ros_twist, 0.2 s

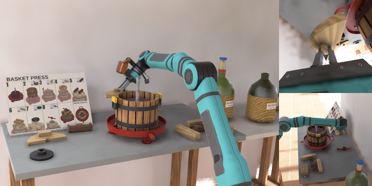R 994 -24 176, 15 68 -72, -98 21 0, 18. Base. Camera -639 972 660, 80 -55 -26, -56 -83 4

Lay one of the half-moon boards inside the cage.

twist: {linear: {x: -0.154, y: 0.021, z: 0.172}, angular: {x: 0.00, y: -0.01, z: 0.12}}
gripper: {position: 0.000}
cmd_vel: {linear: {x: 0.000, y: 0.000}, angular: {z: 0.00}}
